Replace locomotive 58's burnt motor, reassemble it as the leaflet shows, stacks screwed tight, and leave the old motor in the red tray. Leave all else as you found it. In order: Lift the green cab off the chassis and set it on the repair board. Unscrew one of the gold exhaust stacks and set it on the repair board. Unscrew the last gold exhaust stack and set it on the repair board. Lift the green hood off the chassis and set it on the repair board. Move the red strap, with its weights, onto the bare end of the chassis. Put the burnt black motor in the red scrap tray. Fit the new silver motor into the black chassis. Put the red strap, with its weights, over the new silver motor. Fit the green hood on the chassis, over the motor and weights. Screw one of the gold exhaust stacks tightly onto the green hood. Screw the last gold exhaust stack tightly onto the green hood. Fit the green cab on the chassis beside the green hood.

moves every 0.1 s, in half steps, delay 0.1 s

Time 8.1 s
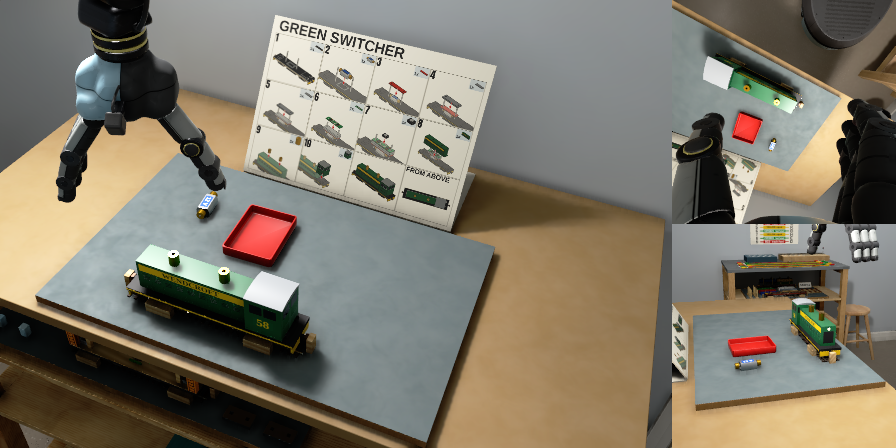C542 R445644431499600500400499497152t500408676i530590678m500590678r470590678e379527349

hold
Ri500503499r500503499
Ri500513494r500513494
Ri500520490r500520490
Ri500528482r500528482
Ri500522485r500522485
Ri500515489r500515489
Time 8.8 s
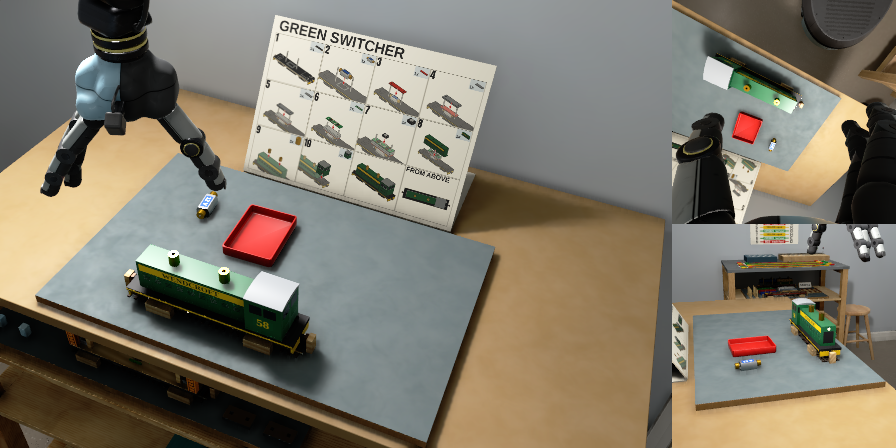C542 R445644431499600500400499497152t500407676i530613666m500590678r470613666e379527349

Ri500508494r500508494
hold
hold
R511508497500516500500t500504500m500497500
R527518492500540500500t500507500m500493500
R548532488500566500500t500510500m500490500
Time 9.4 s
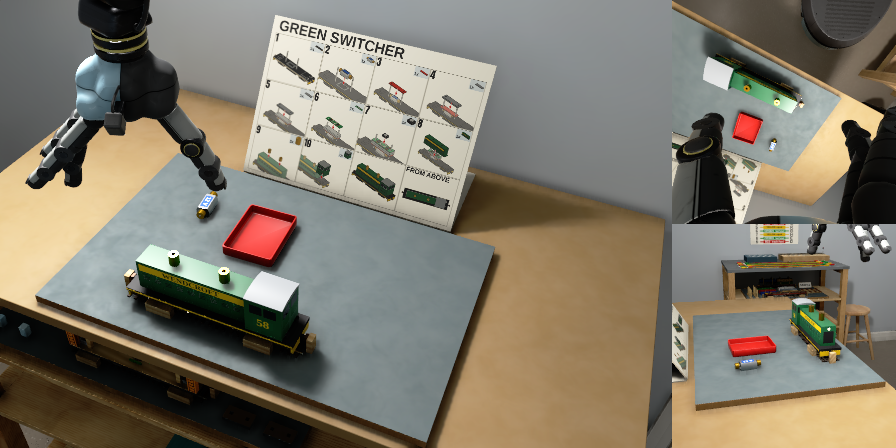C542 R446644431499600500400499501152t500408676i530624658m500590678r470624658e380528350

R563542485500588500500t500511500m500489500
R572550481500600500500t500510499m500489499
R575550480501604498500t500508499m500489499
R572550481501604498500t500507499m500490499
R572550481501604498500t500506500m500490500
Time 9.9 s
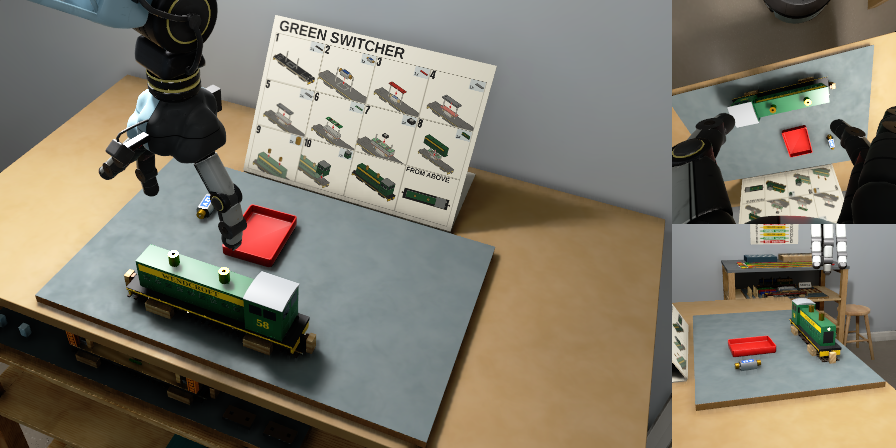C542 R461655427499600500428499569126t500423676i530624658m500572678r470624658e388532357

R575552480501604498500t500507500m500489500
R576552478501606498500t500507500m500488500
R571548480501602498500t500508500m500494500
R559542485498584499500t500509500m500495500
R543530489498560499500t500509500
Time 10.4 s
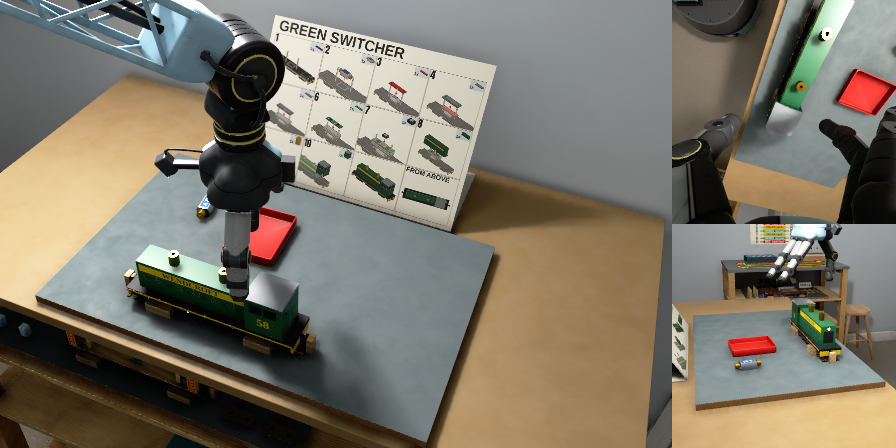C542 R480667422500600500512500599102t500432676i530624658m500557678r470624658e397540367

R522514494501530498500t500509500
Rt500502500i500500499m500491500r500500499
Rt500497500i500501499m500499500r500501499
Rt500499500
Rt500504500m500502501
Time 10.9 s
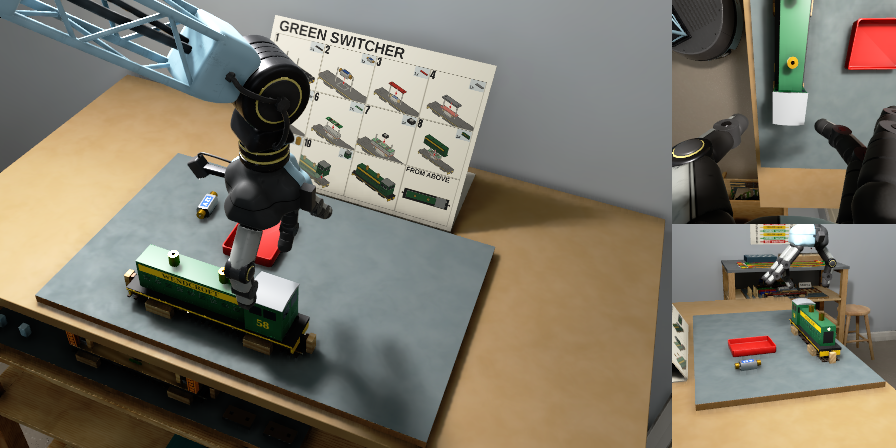C542 R486671421500600500539500592088t500439676i530621660m500551678r470621660e400543371

R499506502t500506500m500497501
R500516504t500506500m500495500
R502530508t500505500
R504538509t500504500m500495500
R502542508500498500500t500504500m500495500
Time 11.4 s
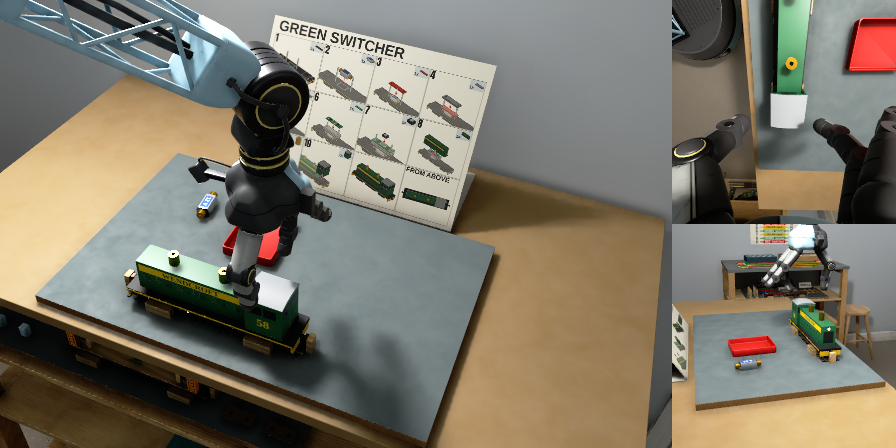C542 R486674422500600500538500592082t500444676i530623659m500549678r470623659e401544372

R501542507t500504500m500495500
R500544504t500505500m500495500
R499542502t500505500m500495500
R500536500t500505500m500495500
R498530499t500505500m500495500
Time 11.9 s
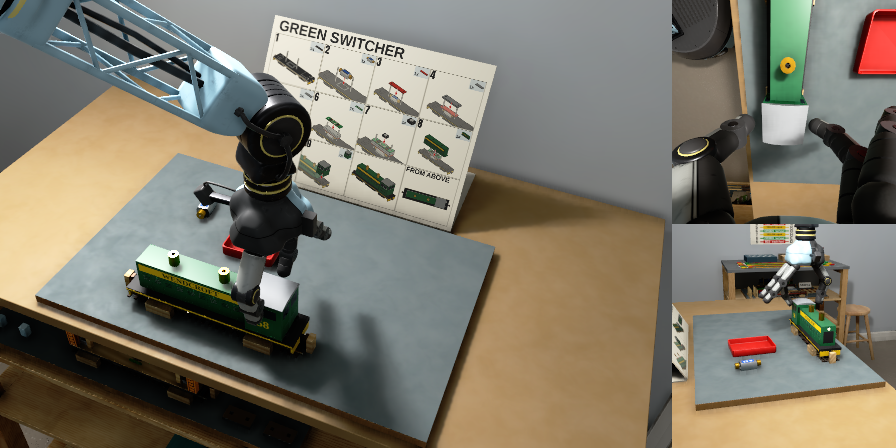C542 R486685423500600500537500593070t500449676i530623659m500543678r470623659e406549376

R500518500t500505500m500495500
Rt500505500m500495500
Rt500505500m500495500
Rt500505500m500499500
R498500499t500505500
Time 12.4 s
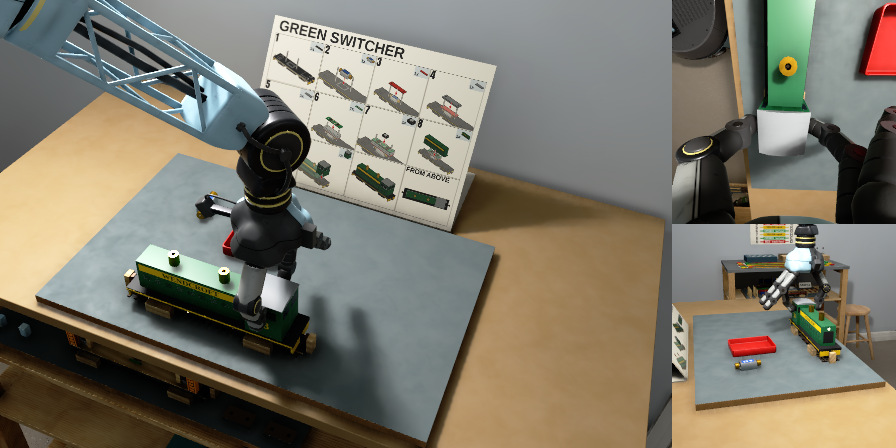C542 R486689423500600500537500593058t500456676i530623659m500537678r470623659e407551377

Rt500505500
Rt500503500i500501499m500494499r500501499
Rt500504499i500498501m500488498r500498501
Rt500506498i500494505m500484496r500494505
Ri500492507r500492507
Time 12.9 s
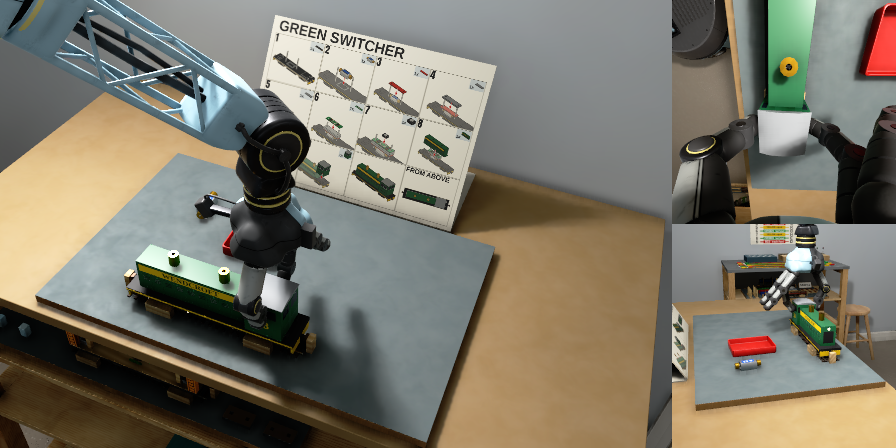C542 R486689423500600500537500593054t500459676i530620661m500536678r470620661e407550377

Rt500508498i500493505r500493505
Ri500495504m500487497r500495504
R500484500i500495503r500495503
R500466500i500494504r500494504
R501450498
R500446500i500495503r500495503
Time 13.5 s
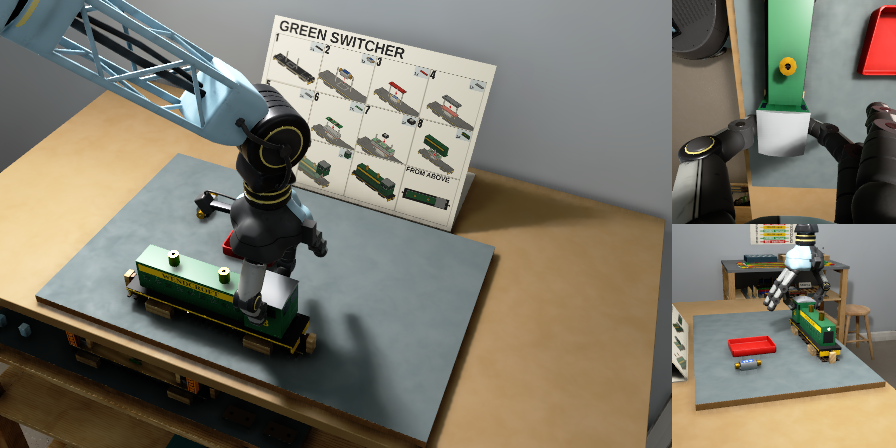C542 R486687423500600500537500593053t500459676i530608670m500535678r470608670e406549376

R500446500
R502444501
R509444496i500498501r500498501
R522448489
R548480476i500498501r500498501
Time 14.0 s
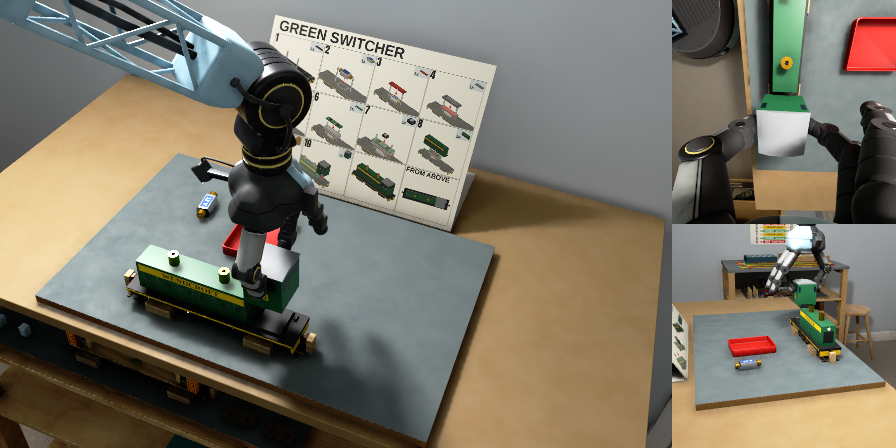C542 R487673423500600500537500593053t500459676i530603673m500535678r470603673e402545372

R568520465
R584560455i500498501r500498501
R590576454
R588582453
R585586458i500498501r500498501
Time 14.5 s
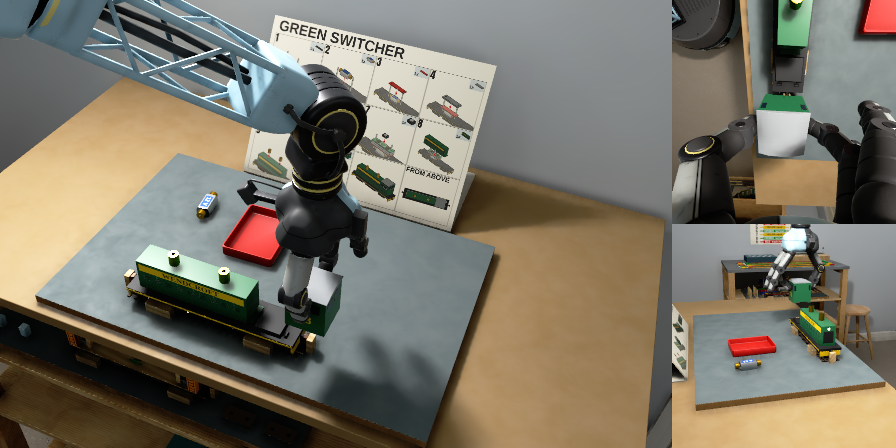C542 R503679414500600500537500593053t500459676i530601674m500535678r470601674e413552372

R563578469
R538564480
R514542492
R505526496
R500512500
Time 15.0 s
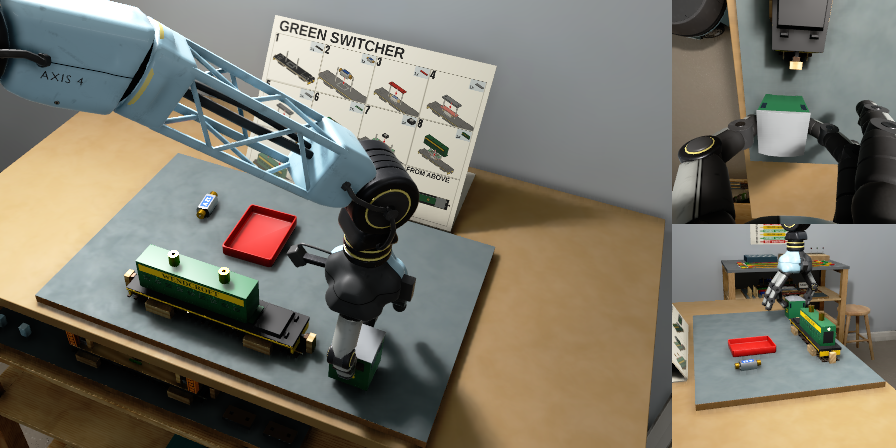C542 R517696408500600500537500593053t500459676i530599675m500535678r470599675e427565372

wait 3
Rt500505499i500499500m500492498r500499500
R500498500t500501500i500499500m500499500r500499500
Rt500499500i500501500m500501500r500501500
Ri500501500r500501500
Rt500499500m500501500
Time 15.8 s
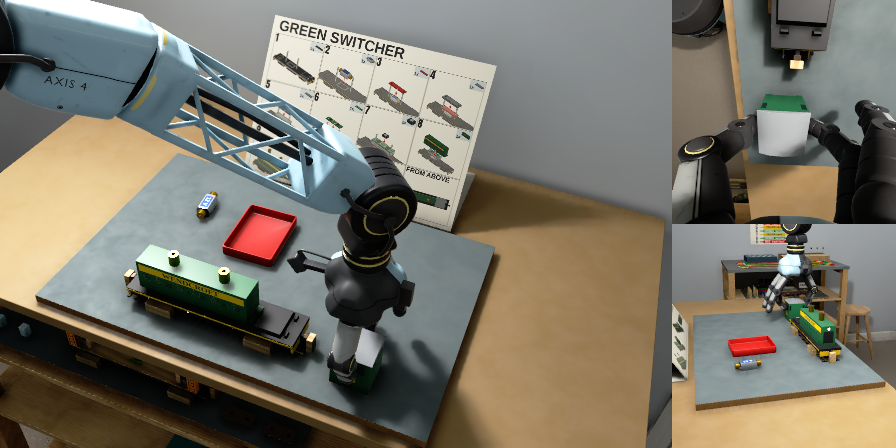C542 R518698408500600500537500593056t500458676i530600675m500537678r470600675e428565373

R500496500t500499500
R500484500t500495500m500504500
R500468500t500491500i500511493m500509500r500511493
R498446499t500491500i500518488m500510500r500518488
R495430502500502500500t500494500i500519487m500508500r500519487
R475430511500510500500t500498500i500515489r500515489
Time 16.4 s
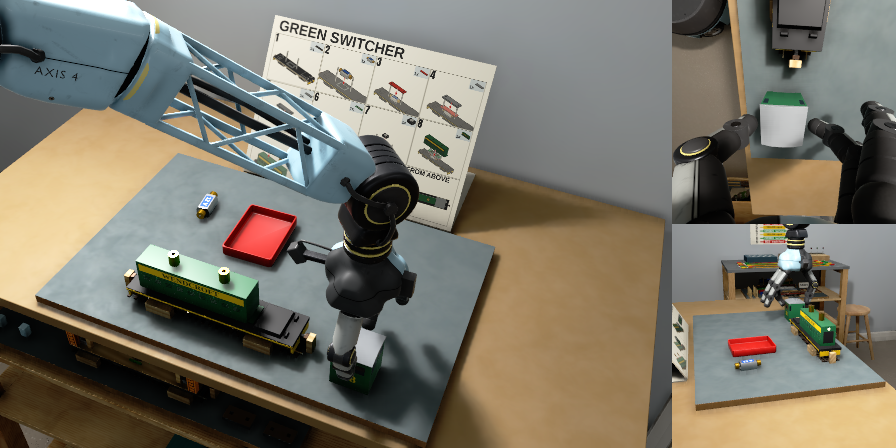C542 R518692408500600500537500593070t500451676i530607670m500544678r470607670e426562371

R452440521499524502500i500509492r500509492
R432460531499550502500i500506495r500506495
R430474532499574502500
R429484534500586500500
R430490532500586500500
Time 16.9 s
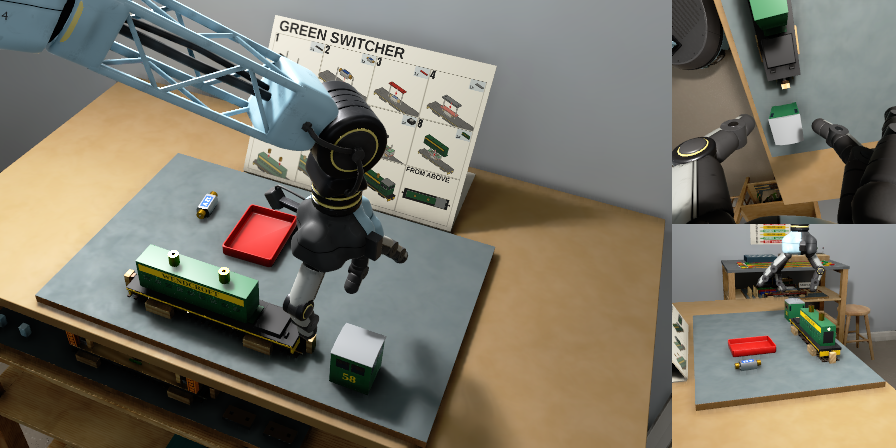C542 R506679413500600500565500576076t500449676i530624657m500548678r470624657e413553374

R428490531500586500500
R428492531499586502500
R430492532499586502500
R430494532499584502500
R430494532500584500500
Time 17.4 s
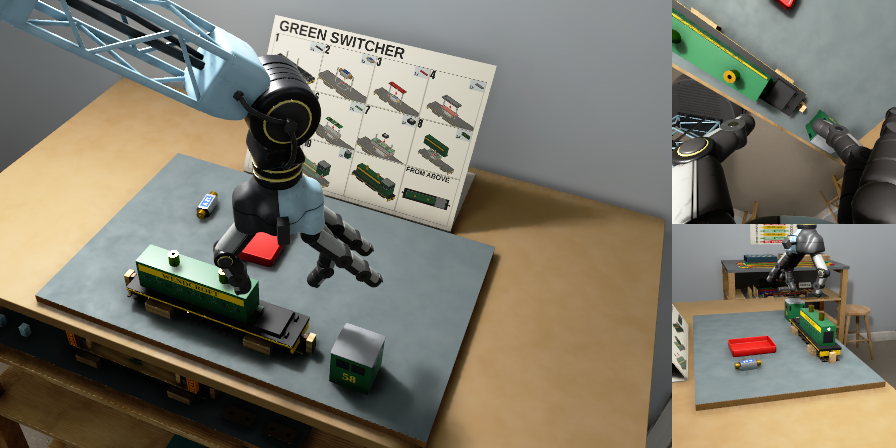C542 R488676421500600500600500509076t500449676i530624657m500548678r470624657e397548382

R430492532500586500500
R430492532500586500500
R430494532500586500500
R431494533500584500500
R430496532499584502500
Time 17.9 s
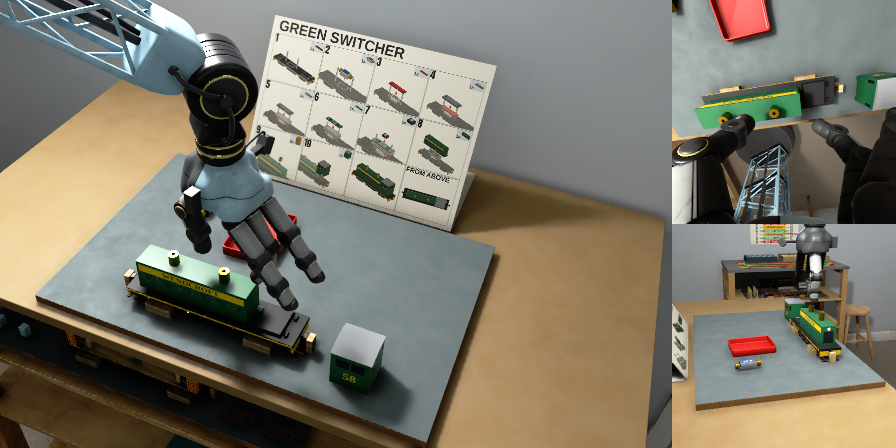C542 R470675429500600500579500438076t500449676i530624657m500548678r470624657e380545389

R430498532499584502500
R431502530500582500500
R439508528500556500500
R452516521
R473516512
